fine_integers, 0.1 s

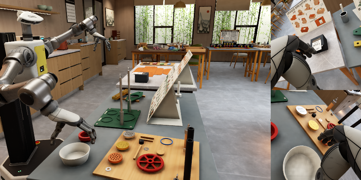R 459 -826 85, 0 0 -100, 100 0 0, 104, tips 8 -21 127, 25 125 128, 7 125 128, -11 125 124. L 552 198 334, 0 0 -100, -100 0 0, 104, tips 9 10 133, 25 -112 135, 6 -113 135, -11 -113 131. Base. Camera 607 -1524 492, 13 95 -29, 99 -13 -1
45890,-82562,8481,-22165,-22240,-15,10370,750,-2129,12677,2480,12472,12802,661,12485,12842,-1136,12501,12389,55191,19850,33367,22218,-22211,-44,10370,877,991,13309,2490,-11246,13485,649,-11257,13531,-1138,-11320,13130,0,0,0

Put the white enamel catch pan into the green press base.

45890,-81617,6330,-22168,-22240,-18,10370,733,-2145,12666,2476,12469,12805,661,12401,12799,-1140,12487,12394,55188,19847,33369,22219,-22212,-46,10370,877,991,13309,2492,-11246,13485,649,-11257,13531,-1139,-11320,13130,-12,12,0
